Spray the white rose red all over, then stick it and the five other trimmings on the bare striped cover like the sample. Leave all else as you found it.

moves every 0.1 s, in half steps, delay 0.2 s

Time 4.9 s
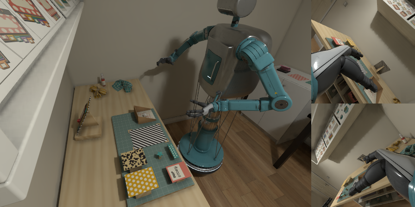C536 R527621554509501400400496491096t515488623i521606624m504606625e599586633 L560642436406500533533493594096t515512623i521394624m504394625e675617421

hold
B503500501
B512502504
B524504507
B536506511
B545507514
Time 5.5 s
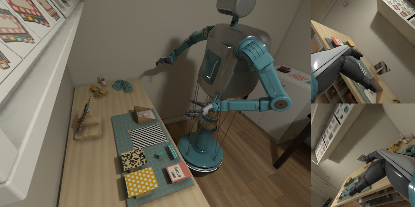C536 R524621553510501400401496490096t515488623i521606624m504606625e596586633 L558641435405500532532493594096t515512623i521394624m504394625e673617421

B553508517
B558509519
B562510520
B563510520
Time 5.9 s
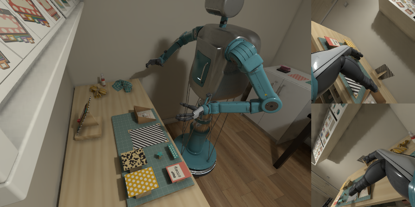C536 R498621540515501401401496485096t515488623i521606624m504606625e565586623 L538641423404500527527493596096t515512623i521394624m504394625e653617415

B562510519
B558510518
B552509516
B545507514
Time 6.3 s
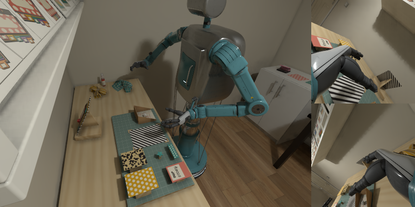C536 R472621525520501402402496480096t515488623i521606624m504606625e539586613 L519642411402500522522493597096t515512623i521394624m504394625e637617410

B535505512
B524504508
B513502504
hold
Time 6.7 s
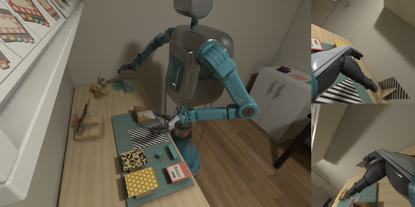C536 R453622512524501403403496476096t515488623i521606624m504606625e512586601 L504642400402500518518493598096t515512623i521394624m504394625e620617403

hold
hold
hold
hold
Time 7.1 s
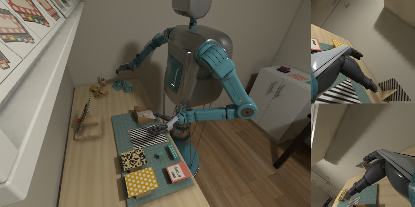C536 R453621512524501403403496476096t515488623i521606624m504606625e511586601 L504641400402500518518493598096t515512623i521394624m504394625e619617403

hold
hold
R500502500 L500502500
R500512500e496506501 L500512500e504510514
R500528500e491518501 L500528500e506526527
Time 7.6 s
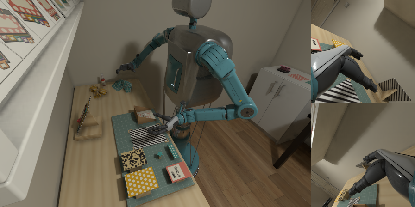C536 R452621512524501403403496476096t515488623i521606624m504606625e511586601 L504642400402500518518493598096t515512623i521394624m504394625e619617403

R498542499e489530501 L500542500e504538531
R498546499e489534501 L500546500e503540528
R500542500e489530501 L500542500e501538528
R502528501e490520503 L500530500e504530527
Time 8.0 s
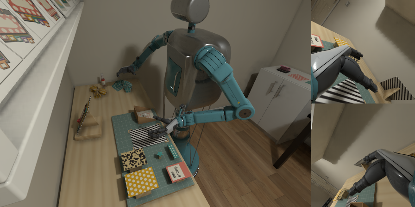C536 R452630511524501403403496476096t515488623i521606624m504606625e509592601 L504650400402500518518493598096t515512623i521394624m504394625e620624409

Le503516522
hold
hold
hold
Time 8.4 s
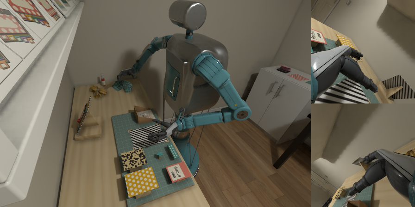C536 R452633512524501403403496476096t515488623i521606624m504606625e508595601 L503653400402500518518493598096t515512623i521394624m504394625e620628413

hold
Le501500511
Le501500540
Le499500565
Le497500571
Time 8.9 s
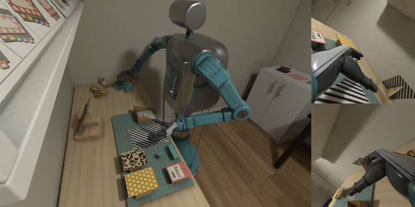C536 R452633511524501403403496476096t515488623i521606624m504606625e508595601 L503653400402500518518493598096t515512623i521394624m504394625e620628417

L500500500e493500565
Le491500556
Le490498549
Le490498543
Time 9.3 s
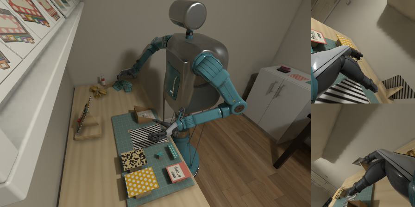C536 R452633512524501403403496476096t515488623i521606624m504606625e508595601 L504653400402500518518493598096t515512623i521394624m504394625e619628431

Le489498539
Le488498536
Rt500501500i500499500m500499500 Le487498532
R495506509501506498500t500506501i500494501m500493500 L490494499499504496500
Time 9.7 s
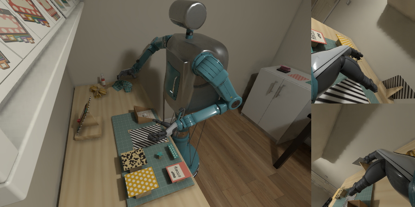C536 R452633512524501403403496476096t515488623i521606624m504606625e508595601 L504653400402500518518493598096t515512623i521394624m504394625e617627439

R487512521503516497500t500512501i500489501m500488500 L477486499499508489500
R479516531506526496500t500515501i500486501m500488500 L460478499499512483500
R474520538506532494500t500513500i500488500m500488500 L448472499499516478500
R471522543506536494500t500512500i500489500m500488500 L442468497500520477500e473534461
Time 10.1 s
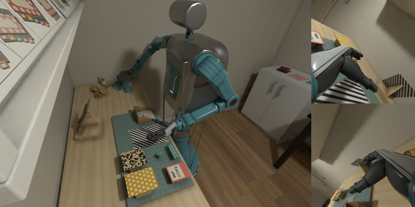C536 R450635514517502401401498483084t515497624i521596626m504597625e509593602 L500652400402506521521492597096t515512623i521394624m504394625e614629440

R471522543507536492500t500504500i500499500m500498500 L442466497500520477500e467540442
R471522541507536492500t500501500i500500499m500499500 L442468495498518474500
R471522541508536494500t500502500i500497500m500496500 L442468497498518474500
R471522543508536494500t500510500i500493500m500495500e510504501 L441468499498520474500
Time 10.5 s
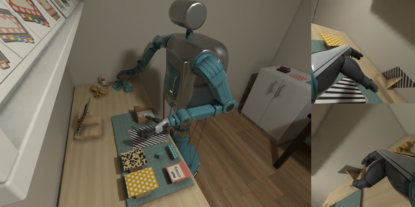C536 R444639522495506400400503505062t515509624i521585626m504586625e511591603 L490646400408519533531489594096t515512623i521394624m504394625e609635433

R471522541506538494500t499500500i500499500m500499500e510506501 L439468498498520474500
R469522540507538492500t500499500i500499500m500499500e513514500 L440470496498520474500e403530399
R469522540507536492500t500497500m500499500e517520499 L440470496498520474500e396518397
R469522540506536494500e516524497 L442470497498520474500e385506408
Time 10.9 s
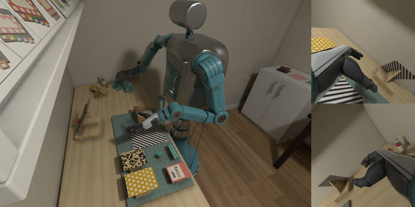C536 R436644532466513407407507535056t515513625i521583625m504584625e514592604 L476639400420538546543482589096t515512623i521394624m504394625e589646412

R469522540506538494500 L439468498498520474500e380494423
R469522540508538494500 L439468498498520474500
R469522540509536492500 L440470496498518474500
R469522540507536492500 L440470496498518474500
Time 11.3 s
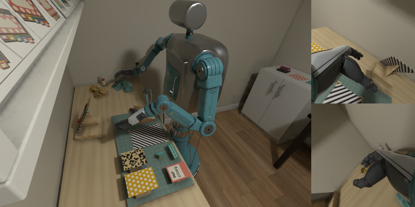C536 R428649541443519420420509559056t515511625i521582625m504583625e517598603 L463633400436552556551474582096t515512623i521394624m504394625e564645395

R467522540507536492500 L439468498498520474500
R468522538509536492500 L437468498498520474500
R468522538508538494500 L437468498500520475500
R468522538506538494500 L439468500500518477500
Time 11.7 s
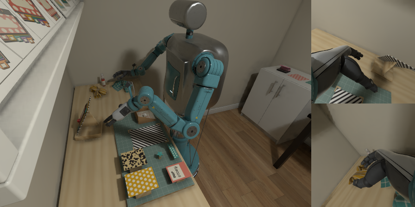C536 R422653550428526436436509576056t515511625i521582625m504583625e517603601 L453628400453562563556466576096t515512623i521394624m504394625e545638388

R468522538507536492500 L439470500498518476500
R468522538507536492500 L437470500498518476500
R468522538506536494500 L437470500498520476500
R466522537508536494500 L439470498498520476500
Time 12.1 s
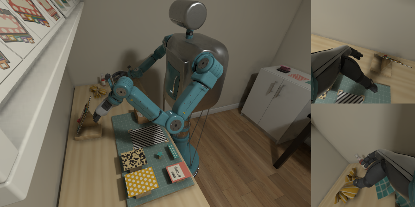C536 R414659560414534462462507592056t515511625i521582625m504583625e515615593 L439621400478570568559454566096t515512623i521394624m504394625e520620384

R466522537509536492500 L441472499500518477500e432394502
R462524538507536492500 L448476499498514480500e448396499
R456526536506536494500 L460482499499510485500e463410504
R451526526504526495500 L477490499e477446505
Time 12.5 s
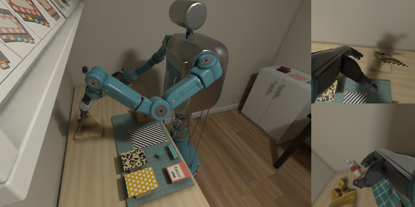C536 R407663568409539484484503599056t515511625i521582625m504583625e511622586 L428616400499572569559445559096t515512623i521394624m504394625e508604385

R449524514503514497500 L491496497499502497500
R464518507
hold
hold
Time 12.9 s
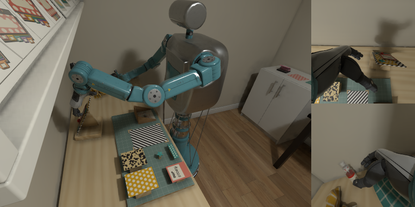C536 R396670574410542503504500600056t515511625i521582625m504583625e500629573 L423613400508572569558441556096t515512623i521394624m504394625e502590386

hold
hold
hold
hold
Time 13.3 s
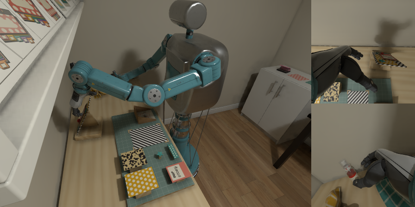C536 R395670574410542503504500600056t515511625i521582625m504583625e500629573 L423613400508573568558441556096t515512623i521394624m504394625e502590386

Li501500500
Li502500500m501500500
Li502500500m502500500
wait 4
R483508501t500501500i500499500m500499500
R467514504500502500500
R459518503t500508500i500495500m500497500
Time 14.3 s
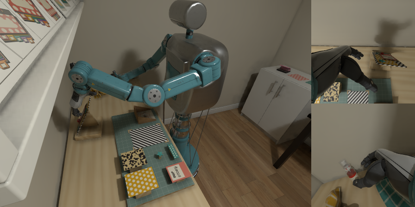C536 R395670575409542503504500600056t515511625i521582625m504583625e500629573 L423613400508573568558441556096t515512623i523394624m506394625e502590386

R460518501t500502500i500498500
R466516501t500504500i500497500
R474514502t501511498i500492499m500495499
R487508502t500500499i500499500m500499500
